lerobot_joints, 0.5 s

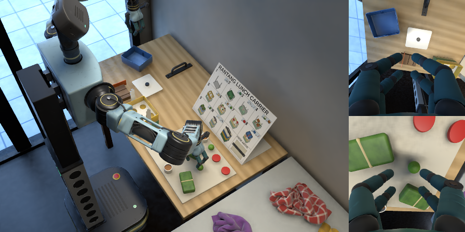R joints 82 68 -123 107 -113 56 -53, 385 -357 878, 2 -11 -99, 20 -97 11, 44, tips 19 -30 131, 19 30 131, -19 30 131, -19 -30 131. L joints 102 65 -96 105 -84 93 -41, 464 303 1146, 0 0 -100, 17 -99 0, 15, tips 19 15 131, 19 -15 131, -19 -15 131, -19 15 131. Torso joints 832. Base. Camera -182 -1055 2312, 34 53 -78, 84 -54 0
{"right_j1.pos": 82.2, "right_j2.pos": 68.3, "right_j3.pos": -122.9, "right_j4.pos": 106.6, "right_j5.pos": -113.3, "right_j6.pos": 56.4, "right_j7.pos": -52.9, "right_grip.pos": 39, "right_thumb_x.pos": 18.6, "right_thumb_y.pos": -30.0, "right_thumb_z.pos": 131.0, "right_index_x.pos": 18.6, "right_index_y.pos": 30.0, "right_index_z.pos": 131.2, "right_middle_x.pos": -18.6, "right_middle_y.pos": 29.9, "right_middle_z.pos": 131.3, "right_ring_x.pos": -18.6, "right_ring_y.pos": -29.7, "right_ring_z.pos": 131.2, "left_j1.pos": 101.9, "left_j2.pos": 65.4, "left_j3.pos": -96.0, "left_j4.pos": 104.6, "left_j5.pos": -84.1, "left_j6.pos": 93.2, "left_j7.pos": -41.3, "left_grip.pos": 13, "left_thumb_x.pos": 18.6, "left_thumb_y.pos": 15.3, "left_thumb_z.pos": 130.8, "left_index_x.pos": 18.6, "left_index_y.pos": -15.5, "left_index_z.pos": 131.2, "left_middle_x.pos": -18.6, "left_middle_y.pos": -15.2, "left_middle_z.pos": 131.5, "left_ring_x.pos": -18.6, "left_ring_y.pos": 15.0, "left_ring_z.pos": 130.9, "t1.pos": 831.5, "forward.pos": 0.0, "left.pos": 0.0, "turn_left.pos": 0.0}

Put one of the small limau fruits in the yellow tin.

{"right_j1.pos": 80.5, "right_j2.pos": 70.6, "right_j3.pos": -122.1, "right_j4.pos": 104.5, "right_j5.pos": -113.4, "right_j6.pos": 55.2, "right_j7.pos": -54.8, "right_grip.pos": 40, "right_thumb_x.pos": 18.6, "right_thumb_y.pos": -30.5, "right_thumb_z.pos": 131.1, "right_index_x.pos": 18.6, "right_index_y.pos": 30.4, "right_index_z.pos": 131.2, "right_middle_x.pos": -18.6, "right_middle_y.pos": 30.2, "right_middle_z.pos": 131.3, "right_ring_x.pos": -18.6, "right_ring_y.pos": -30.1, "right_ring_z.pos": 131.3, "left_j1.pos": 102.0, "left_j2.pos": 65.4, "left_j3.pos": -95.9, "left_j4.pos": 104.6, "left_j5.pos": -84.0, "left_j6.pos": 93.3, "left_j7.pos": -41.2, "left_grip.pos": 13, "left_thumb_x.pos": 18.5, "left_thumb_y.pos": 15.9, "left_thumb_z.pos": 130.9, "left_index_x.pos": 18.6, "left_index_y.pos": -15.4, "left_index_z.pos": 131.3, "left_middle_x.pos": -18.6, "left_middle_y.pos": -15.1, "left_middle_z.pos": 131.5, "left_ring_x.pos": -18.6, "left_ring_y.pos": 15.1, "left_ring_z.pos": 130.9, "t1.pos": 831.1, "forward.pos": 0.0, "left.pos": 0.0, "turn_left.pos": 0.0}
